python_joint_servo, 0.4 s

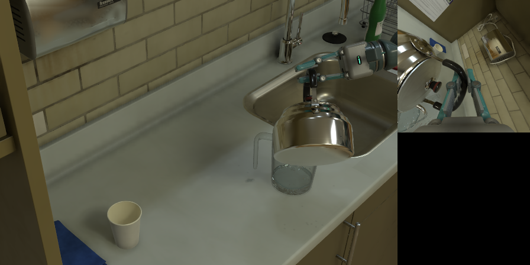R joints -47 105 22 27 14 -27 110, 523 536 346, 59 78 -20, 54 -20 82, 12. Torso joints 667. Base. Camera -45 1420 954, 56 -57 -60, -71 -71 1
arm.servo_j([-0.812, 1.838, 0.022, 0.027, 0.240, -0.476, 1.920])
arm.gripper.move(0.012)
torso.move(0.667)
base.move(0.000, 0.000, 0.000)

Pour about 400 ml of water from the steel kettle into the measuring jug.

arm.servo_j([-0.807, 1.840, 0.023, 0.027, 0.262, -0.477, 1.925])
arm.gripper.move(0.000)
